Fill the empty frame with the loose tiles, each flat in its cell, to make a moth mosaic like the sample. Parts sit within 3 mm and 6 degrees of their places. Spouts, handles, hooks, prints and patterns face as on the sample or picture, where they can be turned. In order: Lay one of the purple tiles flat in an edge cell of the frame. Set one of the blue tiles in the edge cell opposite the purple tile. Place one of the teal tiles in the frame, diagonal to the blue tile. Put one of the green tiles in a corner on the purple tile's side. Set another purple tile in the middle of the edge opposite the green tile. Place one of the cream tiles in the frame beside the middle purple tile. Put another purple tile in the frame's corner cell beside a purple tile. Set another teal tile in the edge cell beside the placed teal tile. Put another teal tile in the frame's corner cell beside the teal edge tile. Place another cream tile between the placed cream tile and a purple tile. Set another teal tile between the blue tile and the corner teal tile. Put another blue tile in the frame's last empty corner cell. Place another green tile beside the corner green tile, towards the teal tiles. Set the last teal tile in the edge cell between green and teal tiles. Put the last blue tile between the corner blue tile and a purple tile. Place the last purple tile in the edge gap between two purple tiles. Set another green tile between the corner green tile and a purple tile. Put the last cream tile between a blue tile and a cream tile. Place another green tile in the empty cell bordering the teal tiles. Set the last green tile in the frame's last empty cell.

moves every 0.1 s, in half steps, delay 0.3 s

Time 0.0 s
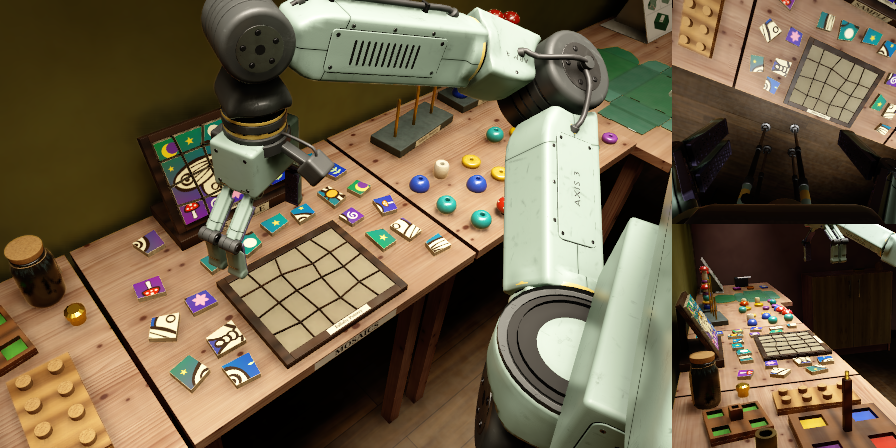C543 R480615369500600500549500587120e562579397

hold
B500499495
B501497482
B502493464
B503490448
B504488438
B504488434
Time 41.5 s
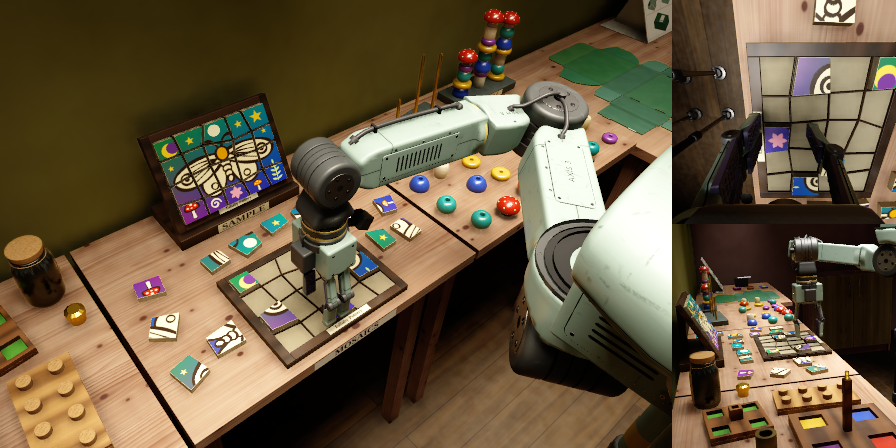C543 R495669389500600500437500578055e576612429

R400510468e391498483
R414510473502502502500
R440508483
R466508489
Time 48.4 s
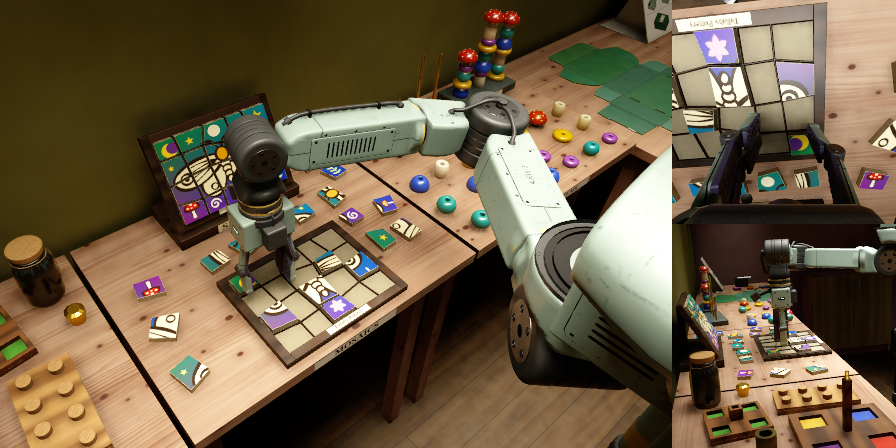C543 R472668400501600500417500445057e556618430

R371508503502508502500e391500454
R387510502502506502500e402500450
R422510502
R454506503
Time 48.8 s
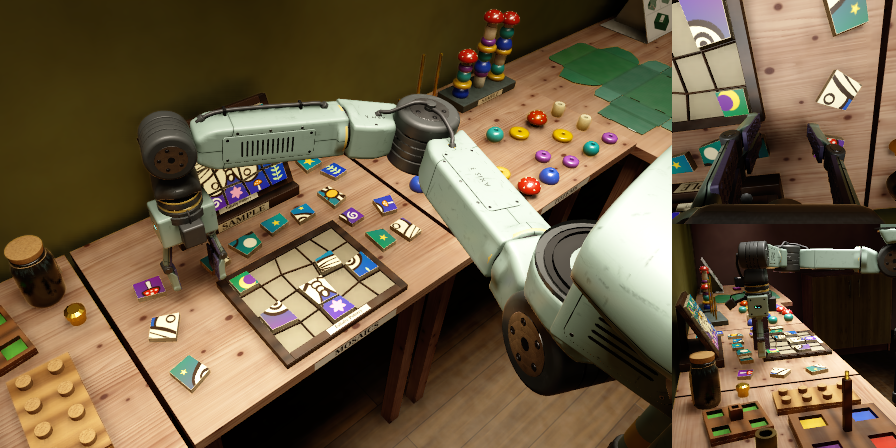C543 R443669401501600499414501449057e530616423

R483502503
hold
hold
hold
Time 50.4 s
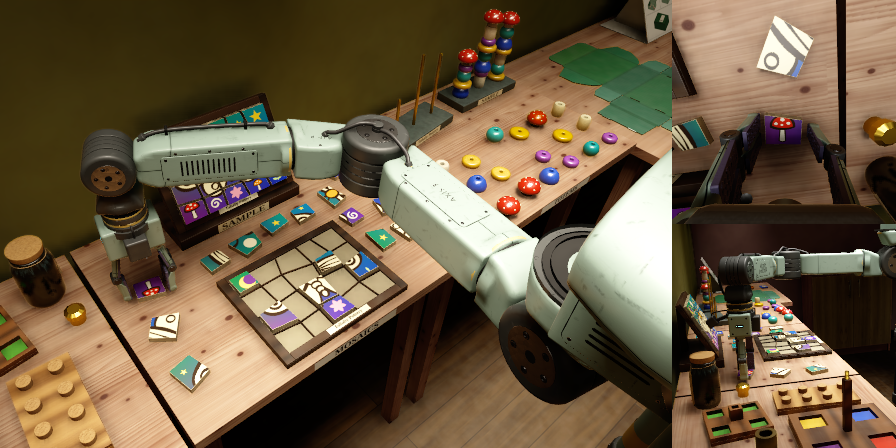C543 R426676401500600500413500451053e515620416

hold
hold
R500500500500500500493
R500500500500500500504
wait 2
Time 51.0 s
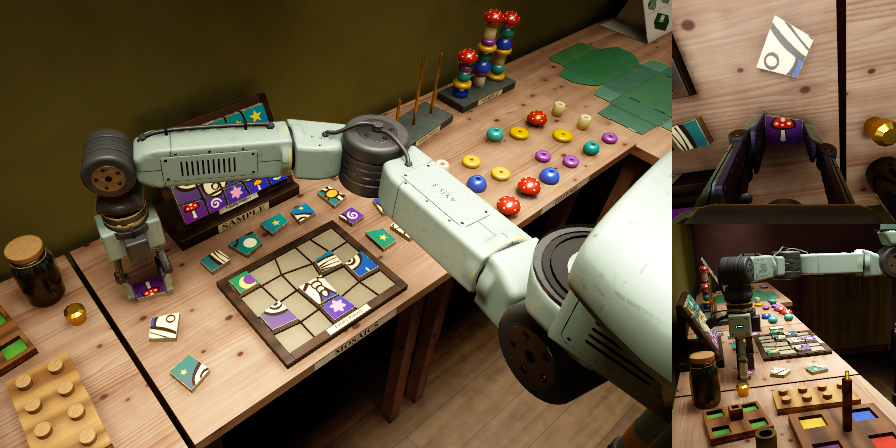C543 R426676401500600500413500451044e515620416

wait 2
R500490500
R502478500
R505464497500508500500
R513460495500518500500
R531464488500544500500e524474513
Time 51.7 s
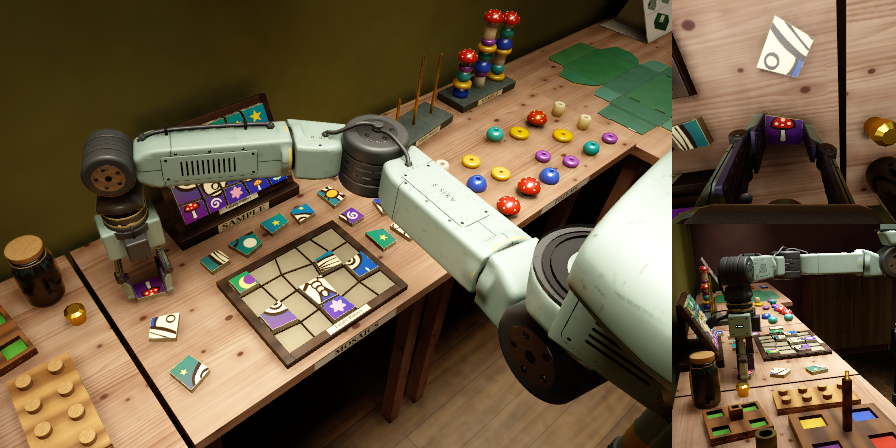C543 R426676401500600500413500451044e515620416

R551472482500570500500e544480524
R565484475500590500500e553486528
R571492472500600500500e557494529
R574496471498604500500e554490524
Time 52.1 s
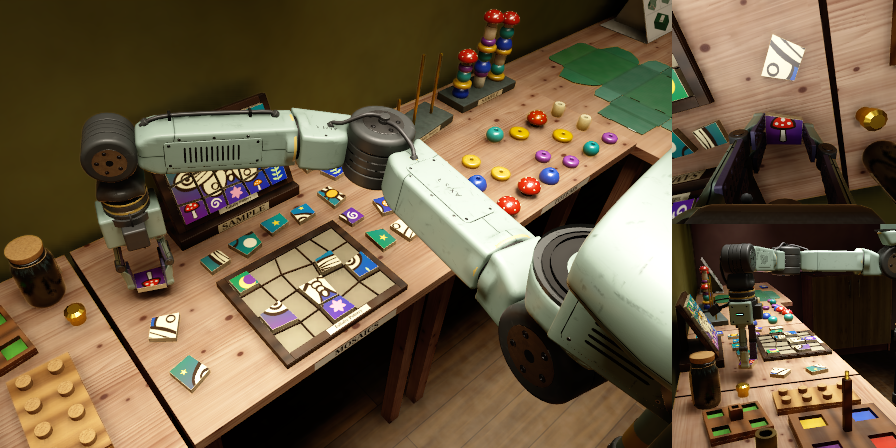C543 R429668400500600500406500465044e517616417

R576498471498604500500e555492522
R575500473498606498500e555492520
R573500473498604498500e554490518
R576500471498606500500e558490516
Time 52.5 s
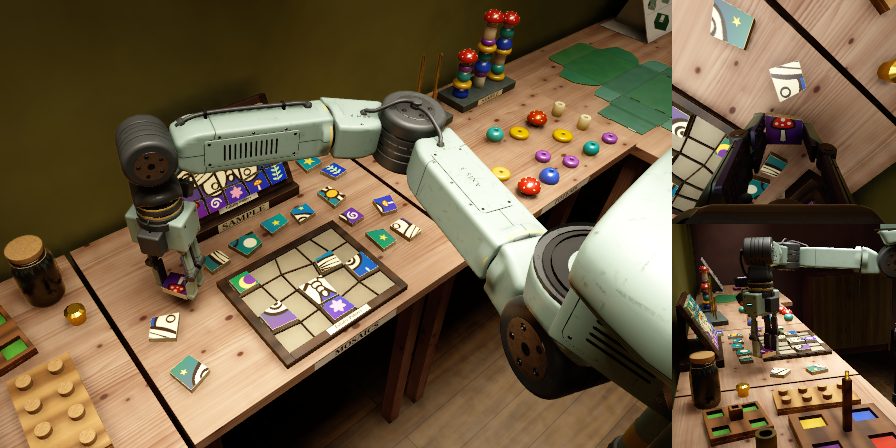C543 R443666395499600501405499531044e529614423

R576500469498606500500e555482512
R576500471498606500500
R576500471498606498500
R576502471498606500500e556482506
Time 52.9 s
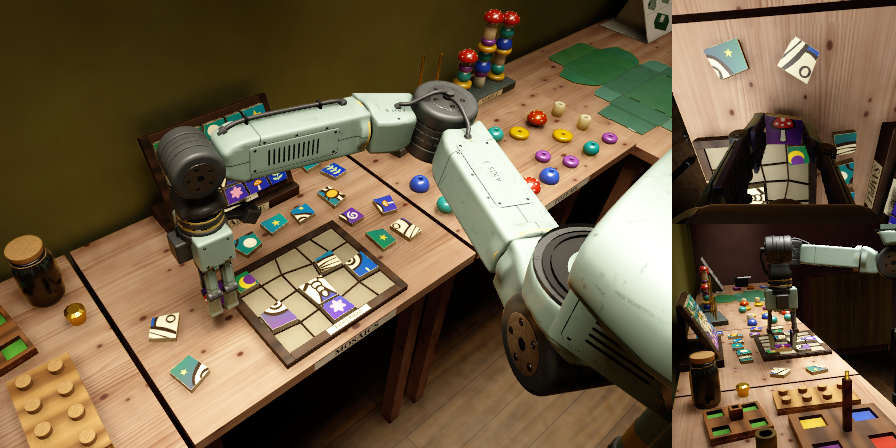C543 R458666389499600501450499587044e540612426

R573506473500602498500e553474503
R569512474500596498500e547474500
R560514476498586500500
R540512484498560500500
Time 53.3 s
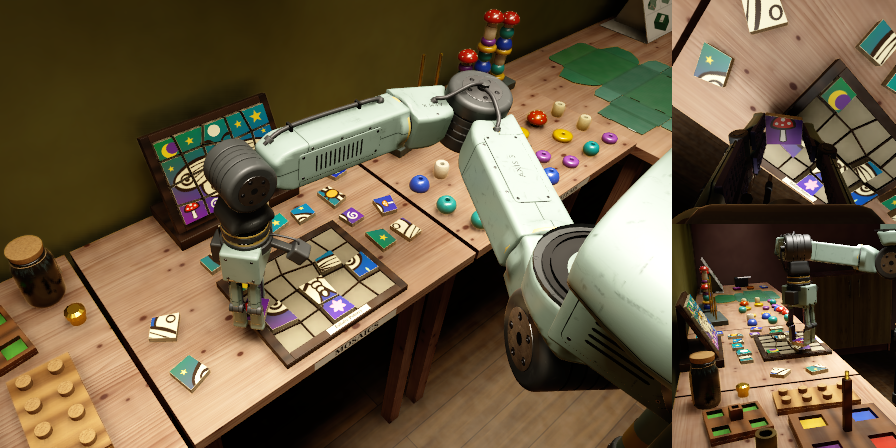C543 R474666383499600500523500597044e552608428

R524510491498536500500
hold
R502502498500504500500
hold
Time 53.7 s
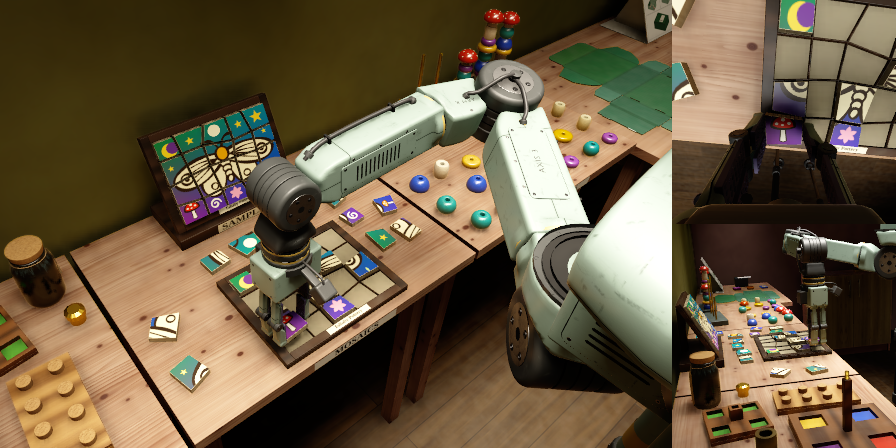C543 R486669378500600500573500568044e561604428

hold
R500508502
R500516502
R500520500
R500516500
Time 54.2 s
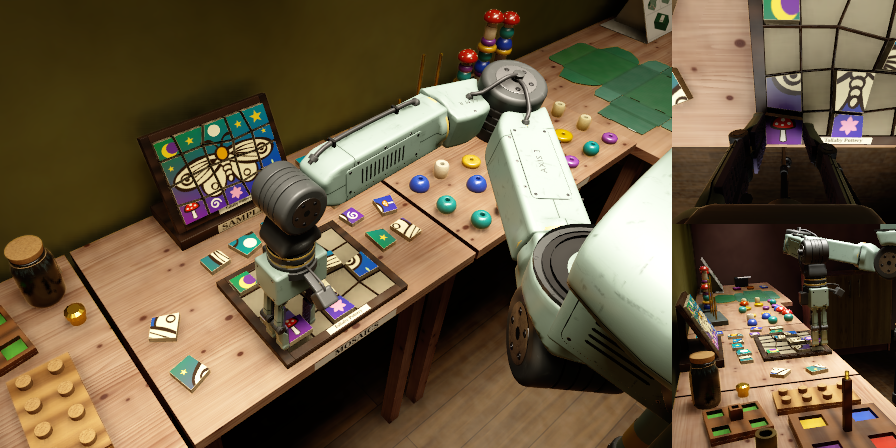C543 R487670378500600500577500563044e562604428

R500510500
R500506500500500500510
R500504500500500500506
hold
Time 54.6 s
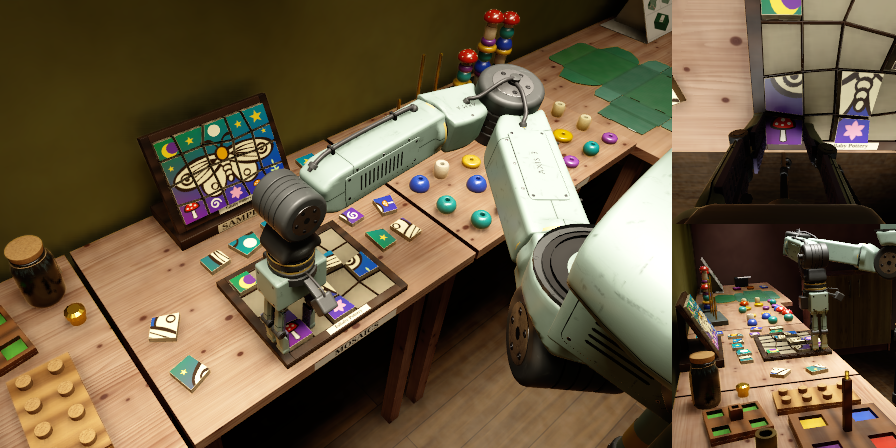C543 R487673378500600500577500564044e562606429

hold
hold
hold
R502490500
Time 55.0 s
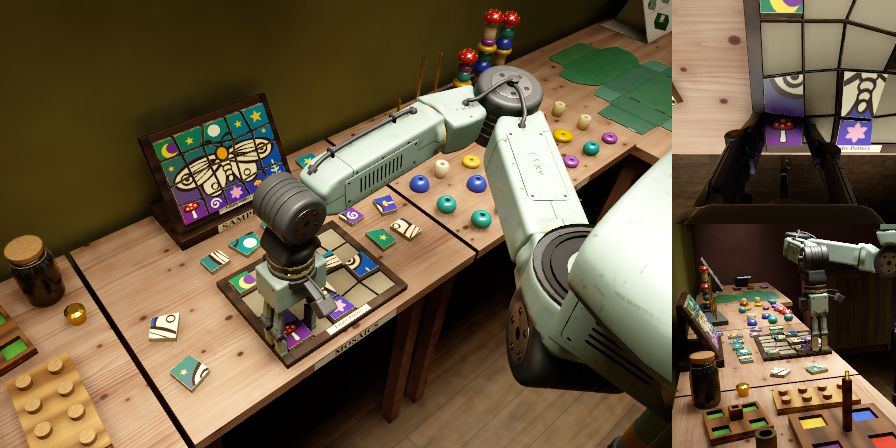C543 R487674378500600500577500564050e562607429

R502480502500502500496
R498476510500506500500
R495482523500516500500e511484496
R489486553500538500500e521484496
R484490585500558500500e529486496
R479494608500574500500
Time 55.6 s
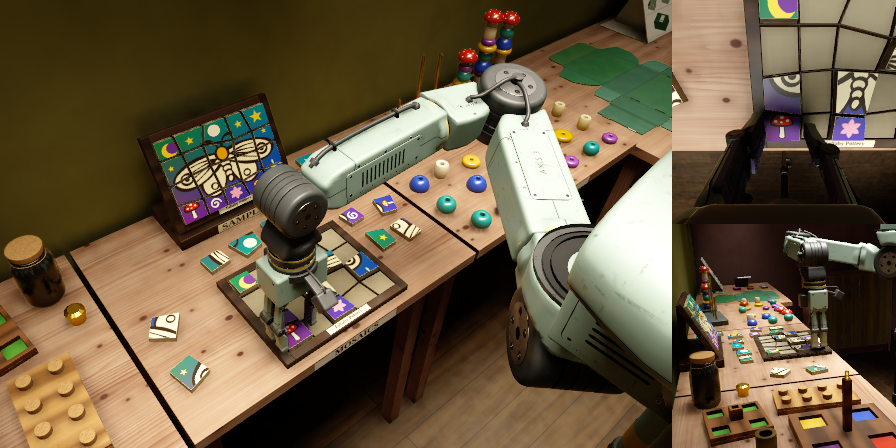C543 R487671379500600500578500562046e562606429

R477498618500582500500
R476500624502586500500
R477500626502586500500e502494498
R478502622502584500500e496494499
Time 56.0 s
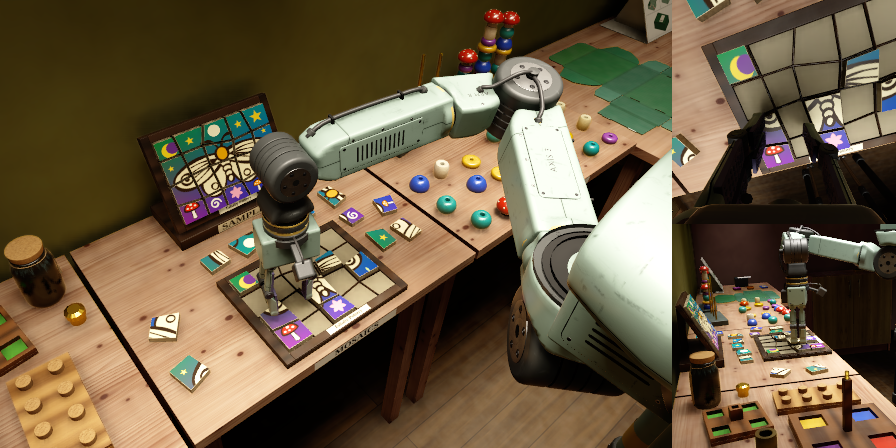C543 R484669394500600500595500530046e568603428

R476504622502584500500e488494499
R478508614502580500500e477502501
R481508600502570500500e477504501
R485508568502548500500
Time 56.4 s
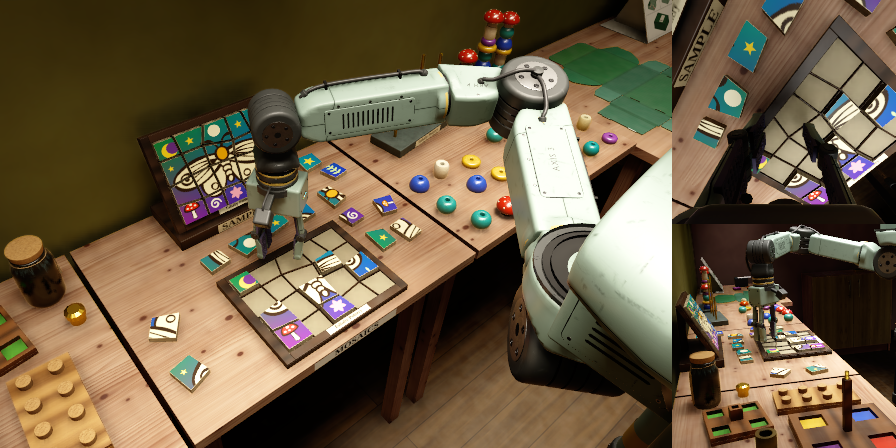C543 R479668420500600499595499470046e569602428

R492506537502526500500
R495504513502510500500
hold
hold
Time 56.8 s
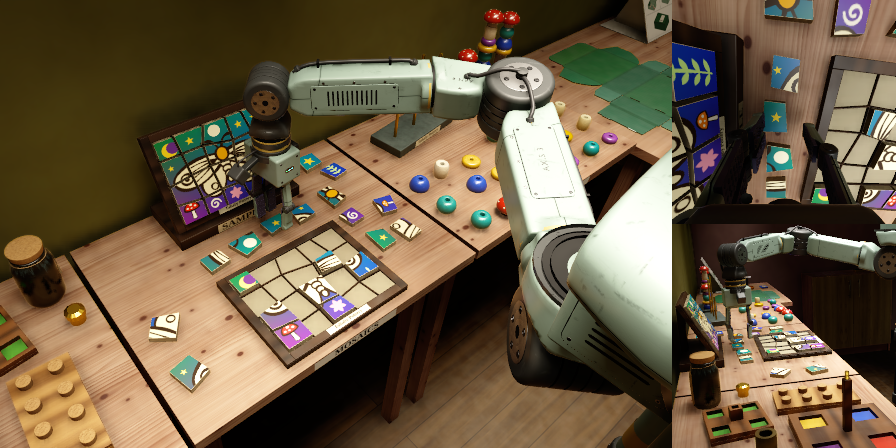C543 R475670440500600499570499428046e565603428

hold
R500516500500502500500
R498532502
R498532502
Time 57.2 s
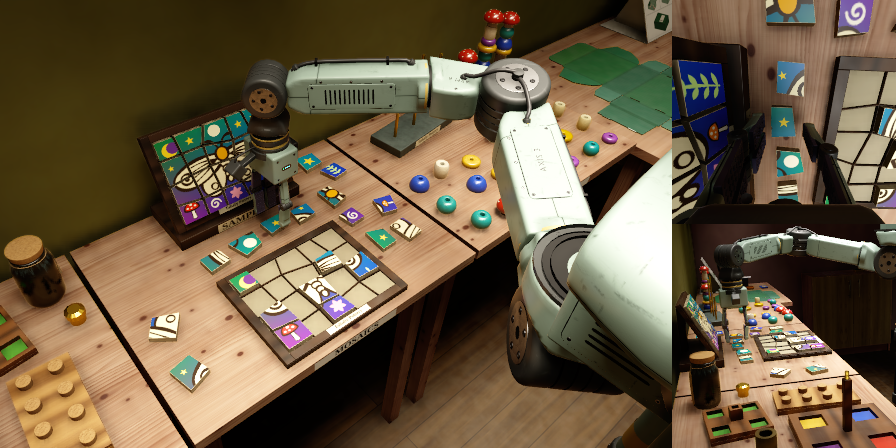C543 R475670442500600500566500425046e564604428

R498518502
R500508500
hold
hold
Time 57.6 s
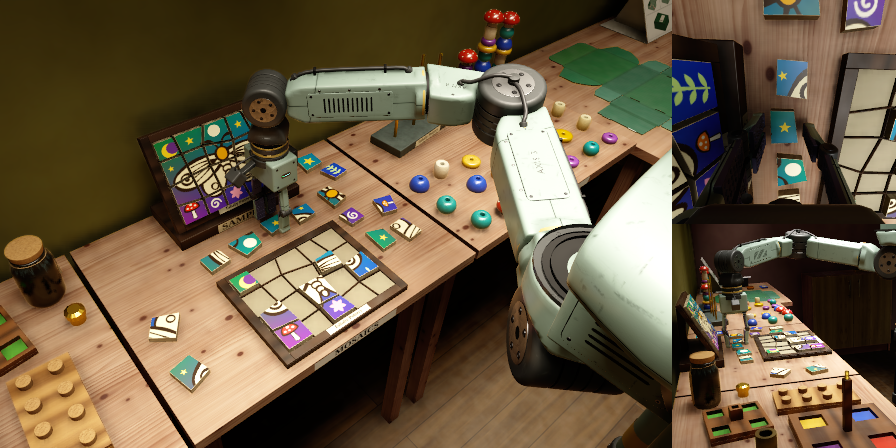C543 R475675442500600500566499425046e563606429

R502500500500500500482
hold
hold
hold
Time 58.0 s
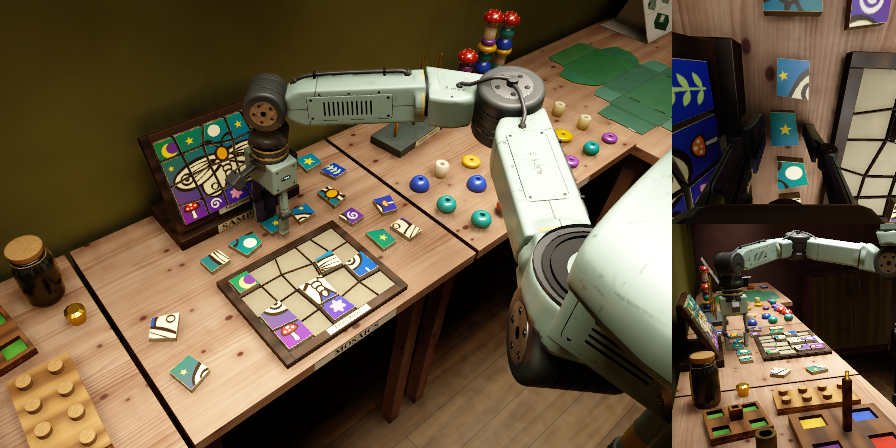C543 R474676442500600500566500425046e563607429

hold
hold
hold
R500500500500500500493
